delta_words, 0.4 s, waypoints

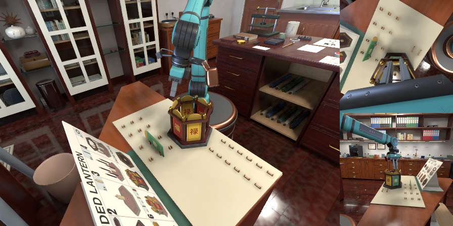R -4 341 622, -23 97 5, 20 0 98, 18. Base. Camera 546, -3 58 81, 100 5 0

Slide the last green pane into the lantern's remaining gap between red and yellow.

R left 60 down 15 near 27 tipnear 8 cw 15 tipright 22 B500500500
